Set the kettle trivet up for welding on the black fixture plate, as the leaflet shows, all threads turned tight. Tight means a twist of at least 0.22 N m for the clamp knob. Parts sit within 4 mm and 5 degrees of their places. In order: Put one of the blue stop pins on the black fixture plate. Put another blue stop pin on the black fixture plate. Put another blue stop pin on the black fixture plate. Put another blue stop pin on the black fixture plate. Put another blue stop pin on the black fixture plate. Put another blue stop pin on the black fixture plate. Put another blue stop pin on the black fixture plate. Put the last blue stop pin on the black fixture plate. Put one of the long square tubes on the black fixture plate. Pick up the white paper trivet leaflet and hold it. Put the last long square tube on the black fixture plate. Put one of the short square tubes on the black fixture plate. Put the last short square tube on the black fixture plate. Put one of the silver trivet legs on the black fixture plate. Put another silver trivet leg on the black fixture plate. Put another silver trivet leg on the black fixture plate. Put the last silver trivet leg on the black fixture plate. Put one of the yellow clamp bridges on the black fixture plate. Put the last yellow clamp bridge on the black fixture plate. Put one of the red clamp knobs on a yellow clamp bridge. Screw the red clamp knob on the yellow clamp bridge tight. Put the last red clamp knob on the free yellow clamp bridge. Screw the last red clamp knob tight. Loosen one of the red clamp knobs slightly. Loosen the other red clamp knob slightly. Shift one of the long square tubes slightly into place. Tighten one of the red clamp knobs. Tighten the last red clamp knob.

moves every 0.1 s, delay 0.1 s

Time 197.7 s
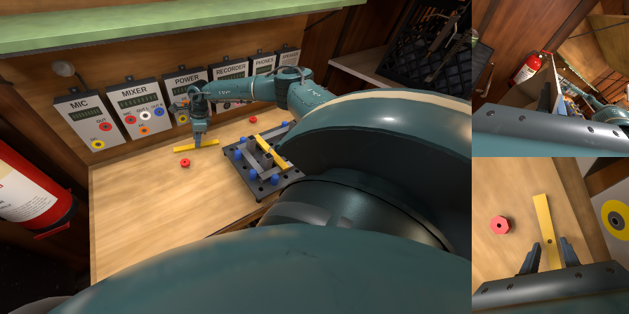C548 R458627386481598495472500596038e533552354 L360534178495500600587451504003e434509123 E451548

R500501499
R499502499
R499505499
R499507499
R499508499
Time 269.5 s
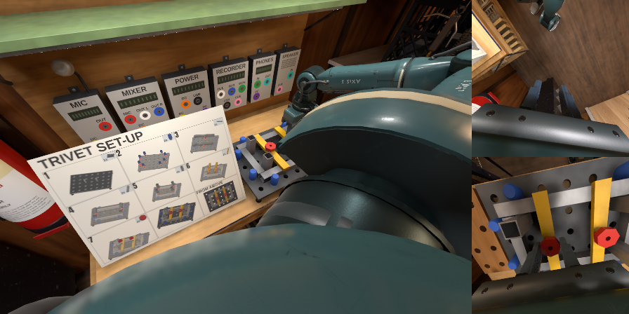C548 R549612377499600500415500447036e596531322 L402584213500600500474500403036e400536138 E451548

R500500500500549500490
R500500500500554500500e501501499
R500500500500555500500
R500500500500555500500
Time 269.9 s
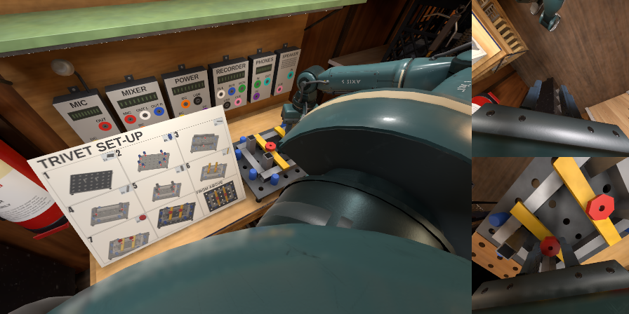C548 R549612377500600500400500509036e596531322 L402584213500600500474500403036e400536138 E451548

R500500500499555500500
R500500500499555500500e501502499
R500500500500555500500
R500500500500555500500
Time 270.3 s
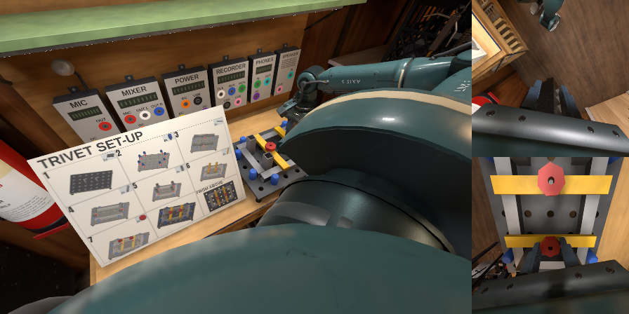C548 R549612377500600500449499586036e596531322 L402584213500600500474500403036e400536138 E451548

R500500500499555500500
R500500500499555500500e499502502
R500500500499555500500
R499500500500555500500
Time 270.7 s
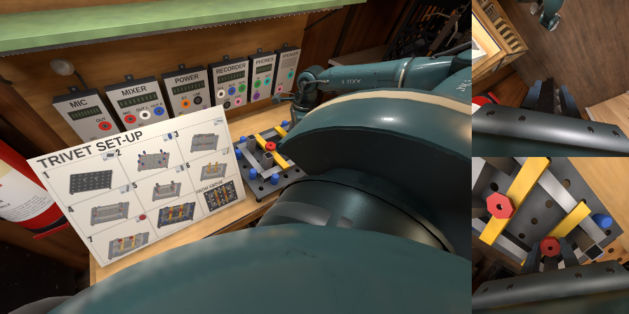C548 R550612377500600501530500596036e596531322 L402584214500600500474500403036e400536138 E451548

R500500500499555500500e501502499
R500500500499555500500
R500500500500555500500
R500500500500555500500
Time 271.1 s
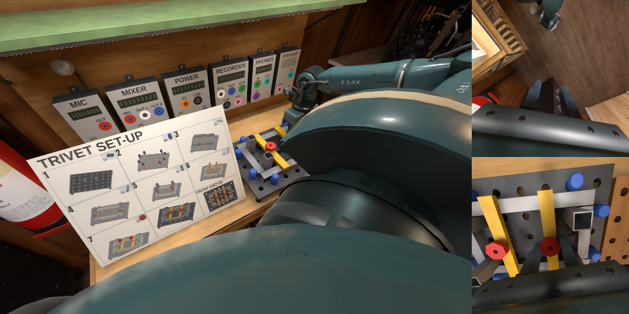C548 R549612377500600500591500542036e596531322 L402584213500600500474500403036e400536138 E451548

R500500500500555501500e501501499
R500500500500555501500
R500500500500555500500
R500500500500554500500
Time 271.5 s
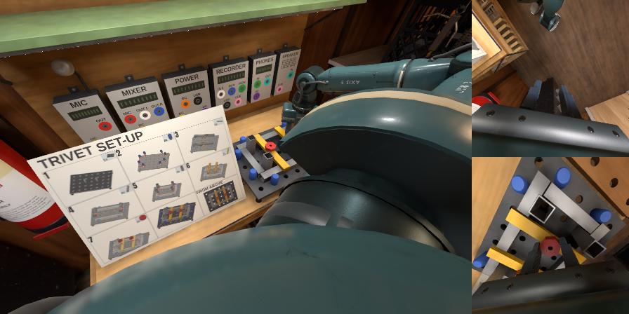C548 R549612377500600500592500461036e596531323 L402584214500600500474500403036e400536138 E451548

R500500500500555500500e501502499
R500500500500555500500
R500500500500555500500
R500500500500555500500
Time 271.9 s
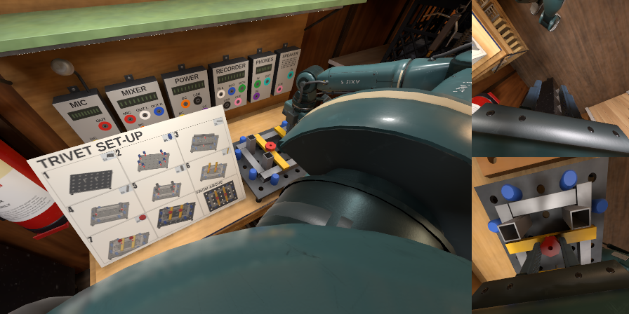C548 R549612377500600500533500406036e596531323 L402584213500600500474500403036e400536138 E451548

R500500500500555500500e502502498
R500500500500555500500
R500500500500542500500
R500500500500520500500
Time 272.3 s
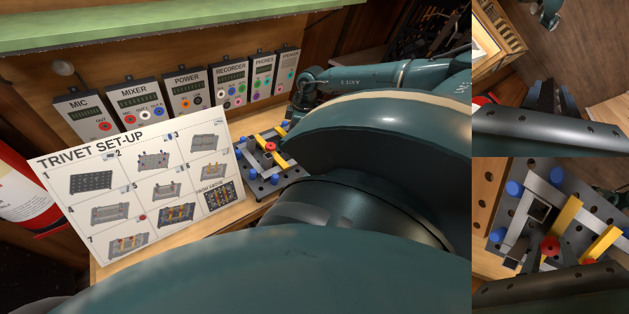C548 R549612377500600500454500411036e596531322 L402584214500600500474500403036e400536138 E451548

hold
hold
R500500500500500500510
R500500500500500500507
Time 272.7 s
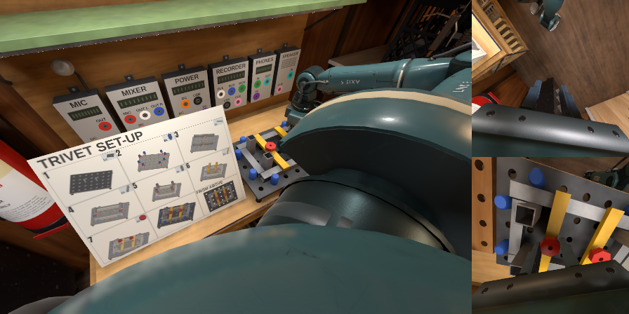C548 R549612377500600500446500416036e596531323 L402584213500600500474500403036e400536138 E451548

hold
hold
R500500500500496500500
R500500500500476500500
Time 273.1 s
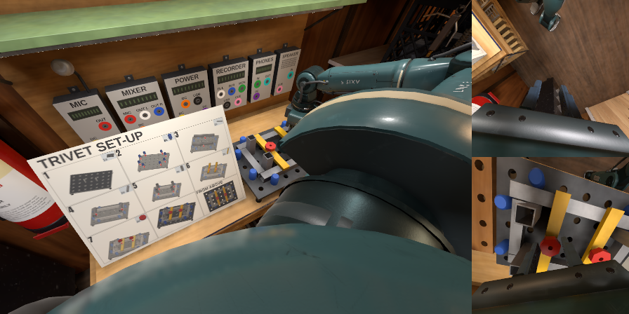C548 R549612377500600500446500416043e596531322 L402584213500600500474500403036e400536138 E451548

R500500500500454500500
R500500500500445500500e502502498
R500500500500443500500
R500500500500442500500
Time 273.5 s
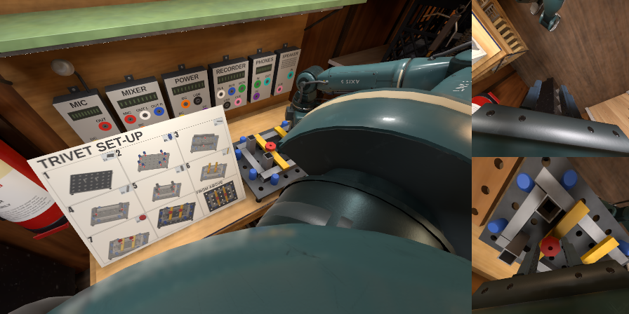C548 R549612377500600500500500400043e596531322 L402584213500600500474500403036e400536138 E451548

R500500500500442500500
R500500500500443500500e501501499
R499500500500443501500
R500500500500443501500
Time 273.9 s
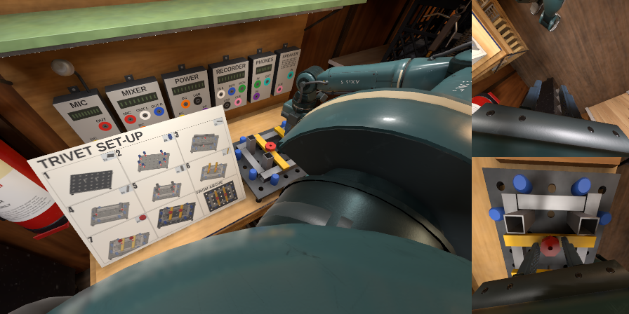C548 R549612377500600500577500436043e596531323 L402584214500600500474500403036e400536138 E451548

R501500500500442500500
R500500500500442500500e502502498
R499500500500443500500
R500500500500443500500
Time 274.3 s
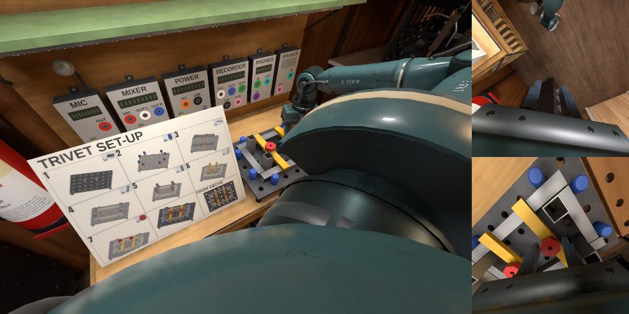C548 R549612377500600500598500518043e596531323 L402584213500600500474500403036e400536138 E451548

R500500500500443500500
R500500500500443501500e501501499
R500500500500442501500
R500500500500442500500
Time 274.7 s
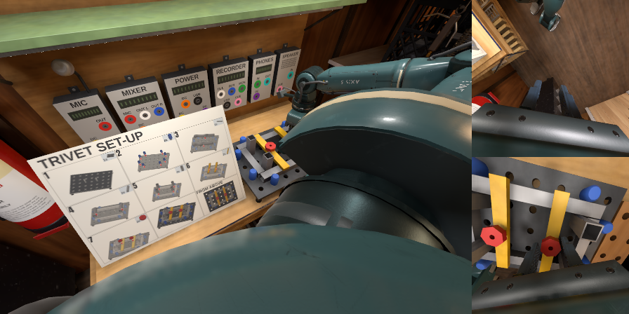C548 R549612377500600500550500587043e596531323 L402584214500600500474500403036e400536138 E451548

R500500500500443500500e501501499
R500500500500443500500
R500500500500443500500
R500500500500443500500
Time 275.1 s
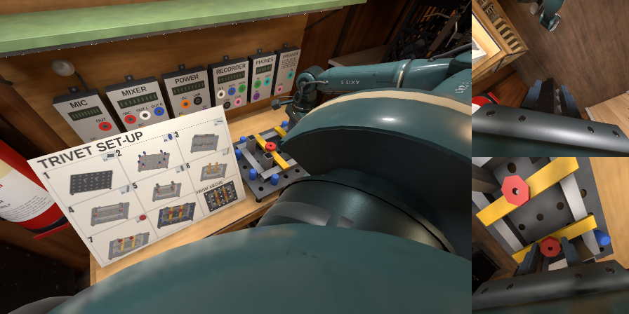C548 R549612377500600500455500589043e596531323 L402584213500600500474500403036e400536138 E451548

R500500500500443500500e501502499
R500500500500442500500
R500500500500442500500
R500500500500443500500
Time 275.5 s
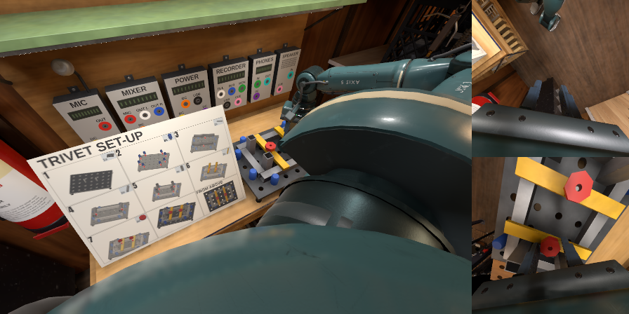C548 R549612377500600500406500533043e596531322 L402584213500600500474500403036e400536138 E451548

R500500501500446500500e501502499
R500500500500458500500
R500500500500473500486
R500500500500487500500
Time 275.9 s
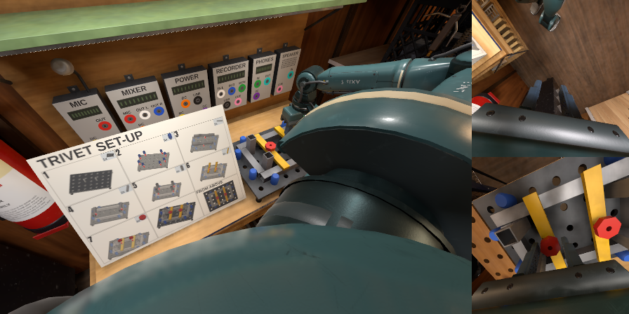C548 R549612377500600500409500458043e596531322 L402584213500600500474500403036e400536138 E451548

R500500500500496500500
hold
R500500500500504500500
R500500500500523500492
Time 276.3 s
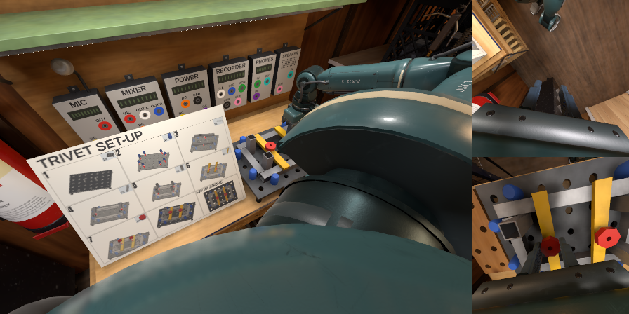C548 R549612377500600500415500448034e596531322 L402584214500600500474500403036e400536138 E451548

R500500500500544500500
R500500500500553500500
R500500500500555500500e500503501
R500500500500555500500
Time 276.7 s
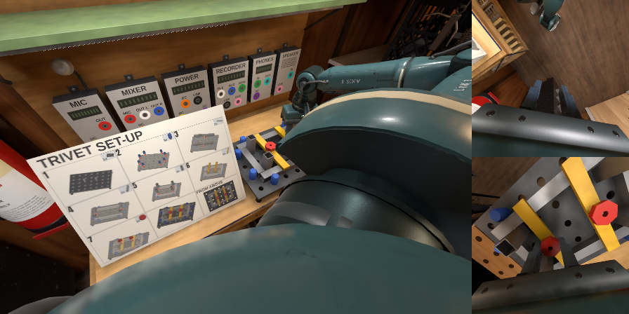C548 R549612377500600500400500510034e596531322 L402584214500600500474500403036e400535138 E451548

R500500500500555500500
R500500500500555500500
R500500500500555500500e500502500
R500500500500555500500
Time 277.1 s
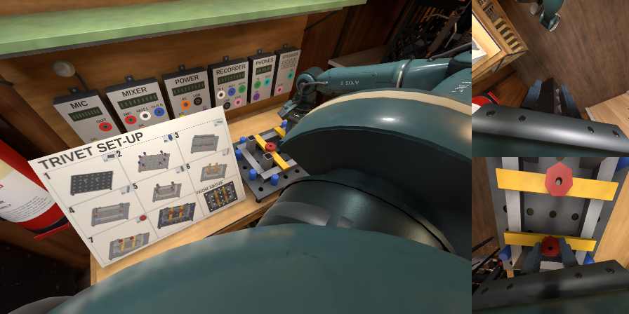C548 R549613377500600500441500581034e596532323 L402584214500600500474500403036e400536138 E451548

R500500500500555500500
R500500500500555500500
R500500500500555500500e501502499
R500500500500555500500
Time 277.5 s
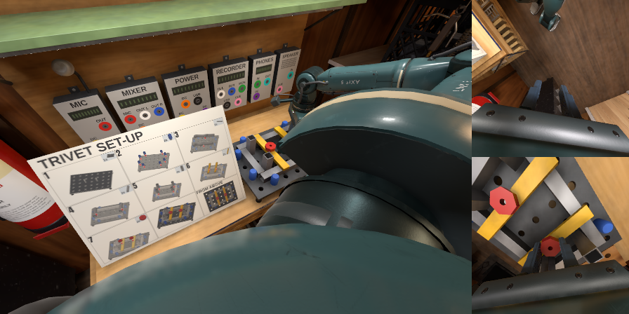C548 R549612377500600500510500600034e596531323 L402584213500600500474500403036e400536138 E451548

R500500500500555500500
R500500500500555500500
R500500500500555500500e501502499
R500500500500555500500
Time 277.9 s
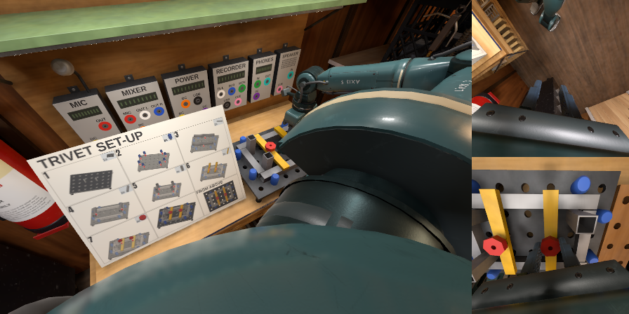C548 R549612377500600500580500560034e596531323 L402584213500600500474500403036e400536138 E451548

R500500500500555500500
R500500500500555500500
R500500500500555500500e501502499
R500500500500555500500
